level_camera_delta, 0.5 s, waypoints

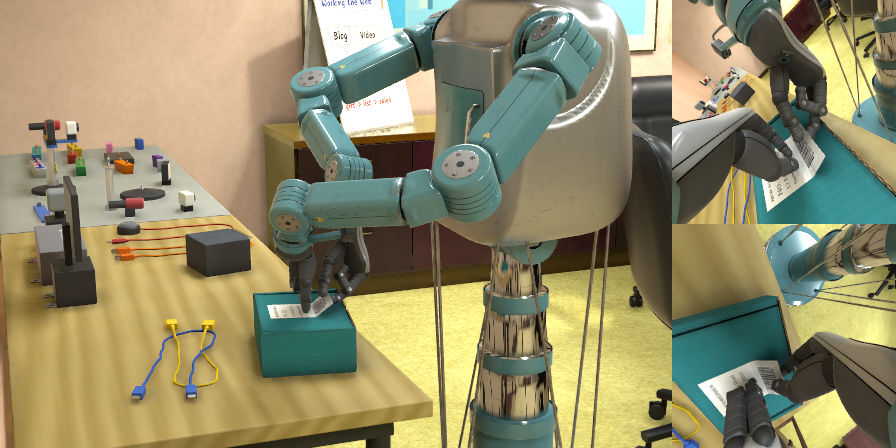R -26 533 1768, -52 54 -66, 64 76 11, 0, tips 16 42 123, 17 60 125, 7 45 63. L -65 545 1755, 4 100 1, 13 1 -99, 0, tips 16 -37 124, 16 -57 125, 6 -44 74. Base. Camera 1416, 0 23 97, 100 2 0

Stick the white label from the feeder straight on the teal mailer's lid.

R513498502500500500501t500499500i500501500m500500500 L501508500500500500500t496501500i500500500m500500500 B500500500
